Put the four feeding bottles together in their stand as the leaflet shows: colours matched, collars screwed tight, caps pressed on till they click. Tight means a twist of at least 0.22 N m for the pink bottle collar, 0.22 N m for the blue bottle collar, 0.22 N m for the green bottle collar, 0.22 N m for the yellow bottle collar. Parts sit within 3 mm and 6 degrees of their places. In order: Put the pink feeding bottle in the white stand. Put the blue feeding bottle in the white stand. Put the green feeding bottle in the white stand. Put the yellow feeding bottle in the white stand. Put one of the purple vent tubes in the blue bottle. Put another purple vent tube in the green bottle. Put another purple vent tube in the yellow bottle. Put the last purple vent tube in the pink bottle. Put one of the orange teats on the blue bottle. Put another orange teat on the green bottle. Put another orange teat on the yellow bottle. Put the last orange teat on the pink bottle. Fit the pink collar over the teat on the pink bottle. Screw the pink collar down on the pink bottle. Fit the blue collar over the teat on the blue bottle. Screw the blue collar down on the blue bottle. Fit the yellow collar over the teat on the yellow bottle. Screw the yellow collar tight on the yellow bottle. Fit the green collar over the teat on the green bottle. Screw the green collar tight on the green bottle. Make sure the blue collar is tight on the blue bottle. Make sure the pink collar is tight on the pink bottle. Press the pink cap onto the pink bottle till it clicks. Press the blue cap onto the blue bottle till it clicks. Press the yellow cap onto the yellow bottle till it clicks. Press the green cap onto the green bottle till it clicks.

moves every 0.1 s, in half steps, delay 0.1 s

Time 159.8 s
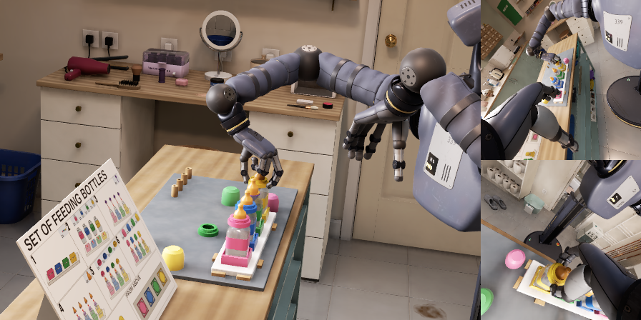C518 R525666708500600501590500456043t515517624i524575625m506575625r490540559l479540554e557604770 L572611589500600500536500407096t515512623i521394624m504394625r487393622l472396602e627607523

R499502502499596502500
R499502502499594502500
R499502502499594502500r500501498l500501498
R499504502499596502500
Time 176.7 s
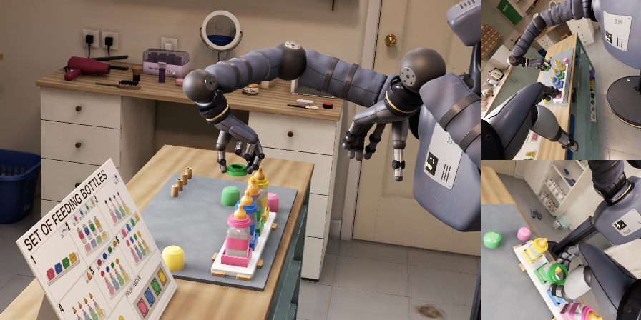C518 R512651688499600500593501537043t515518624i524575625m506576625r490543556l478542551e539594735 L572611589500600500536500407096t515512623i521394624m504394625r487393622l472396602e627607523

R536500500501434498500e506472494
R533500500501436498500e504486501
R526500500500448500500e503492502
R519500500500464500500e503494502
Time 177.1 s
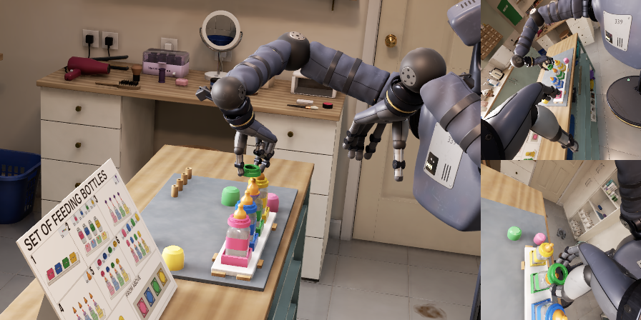C518 R519651688499600500566501575043t515518624i524575625m506576625r490543556l478542551e540589735 L572611589500600500536500407096t515512623i521394624m504394625r487393622l472396602e627607523

R510500499501482498500
hold
R500500500
R500500500500500500500
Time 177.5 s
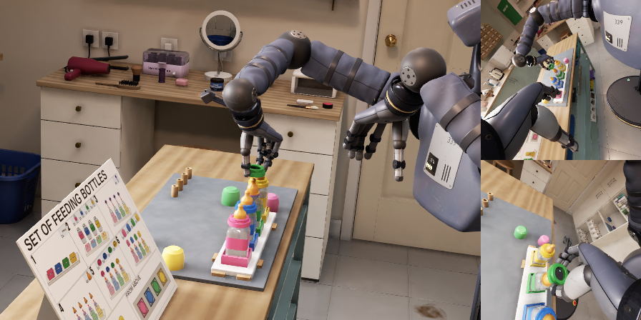C518 R520651688500600500559500581043t515518624i524575625m506576625r490543556l478542551e540589734 L572611589500600500536500407096t515512623i521394624m504394625r487393622l472396602e627607523

R500502500
R501514498
R501530496
R499544497
R500550500
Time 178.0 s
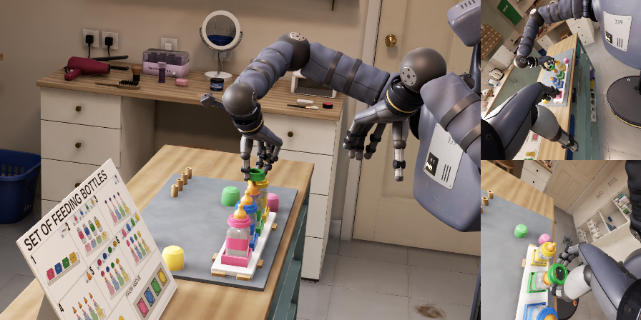C518 R521656688500600500559500581043t515518624i524575625m506576625r490543556l478542551e539592734 L572611589500600500536500407096t515512623i521394624m504394625r487393622l472396602e627607523

R502546501e495514497
R500534500e497510498
R501518498
R500516500498500499500
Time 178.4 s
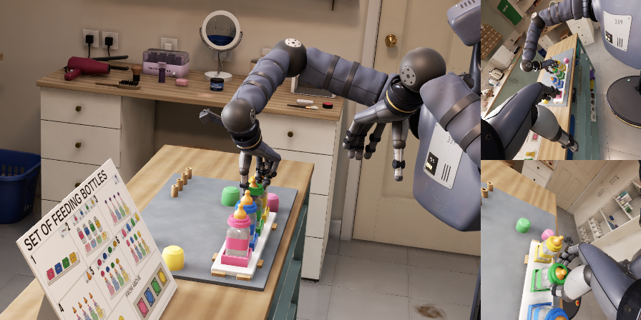C518 R521664688499600500559500581043t515518624i524575625m506576625r490543556l478542551e538595733 L572611589499600500536500407096t515512623i521394624m504394625r487393622l472396602e627607523

hold
hold
R500500500
R500494500t503520495
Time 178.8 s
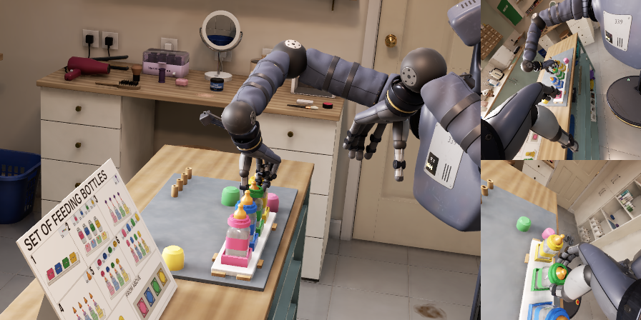C518 R521664687499600499559501581043t515518624i524575625m506576625r490543556l478542551e538595734 L572611589499600500536500407096t515512623i521394624m504394625r487393622l472396602e627607523

hold
R499498502500502500500
R500504500500516500500
R500510500500534500500
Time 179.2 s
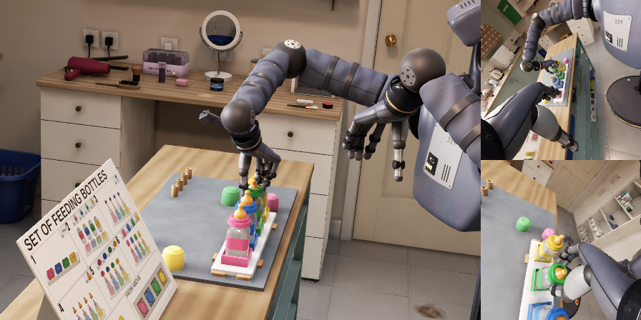C518 R520664688500600500561500579043t517518624i524575625m506576625r490543556l478542551e538595734 L572611589500600500536500407096t515512623i521394624m504394625r487393622l472396602e627607523

R499510502500556500500e501508510
R499504502500566500500t501520496i498489498e503506517
R498502499500544500500
hold
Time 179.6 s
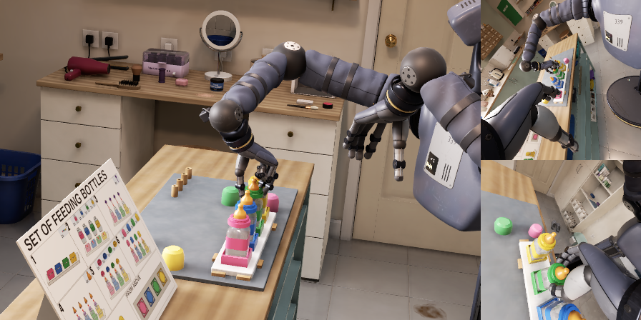C518 R521665688500600500587500549043t516518624i524575625m506575625r490543556l478542551e538597736 L572611589499600500536500407096t515512623i521394624m504394625r487393622l472396602e627607523

hold
R500502500499522502500
R499502502499548502500
R499504502499576502500e514504540
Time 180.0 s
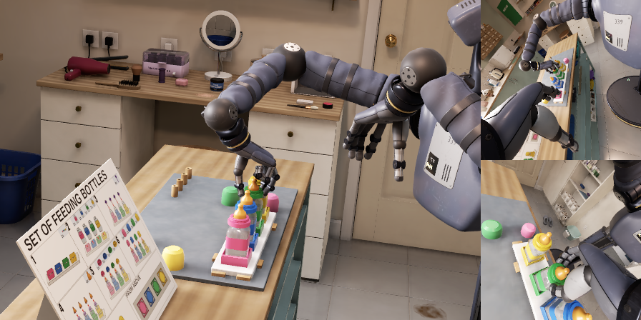C518 R521665688500600501593499536043t516518624i524575625m506575625r490543556l478542551e539598739 L572611589500600500536500407096t515512623i521394624m504394625r487393622l472396602e627607523

R497504501498596503500
R496502502498606503500e531506570
R498504503497608501500
R498504503499608502500e549502582
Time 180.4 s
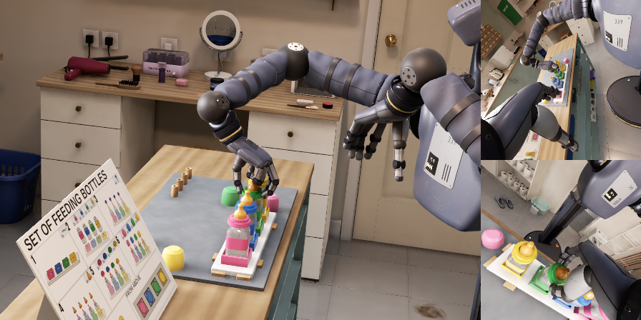C518 R520665688500600500594500466043t516518624i524575625m506575625r490543556l478542551e545599753 L572611589500600500536500407096t515512623i521394624m504394625r487393622l472396602e627607523

R498502503499608502500t501521496i499490498
R498504503499608502500
R499504504499606502500
R499502504501598503500
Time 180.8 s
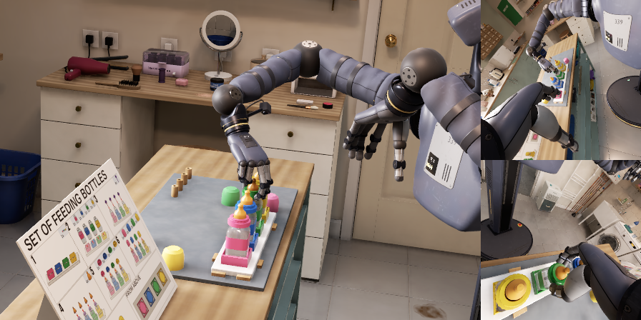C518 R520665688501600500540500408042t516518624i524575625m506576625r490543556l478542551e558600769 L572611589500600500536500407096t515512623i521394624m504394625r487393622l472396602e627607523

R499502504501588503500
R499504504501582503500
R501504503502576501500
R501504503500570500500
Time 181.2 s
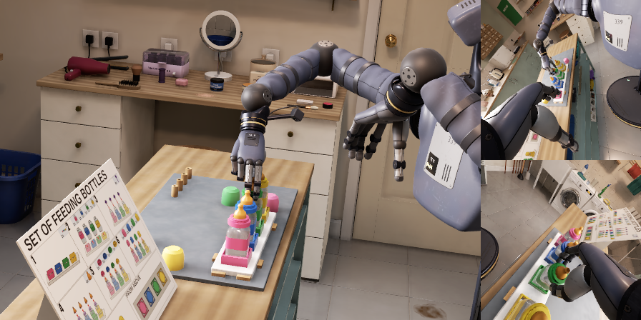C518 R520665688500600500475500403042t515518624i524575625m506576625r490543556l478542551e567601778 L572611589500600500536500407096t515512623i521394624m504394625r487393622l472396602e627607523

R501504503500568500500e512518510
R502504504502570501500e505530508
R502502504502572501500e492524495
R501502503502576501500e478514486
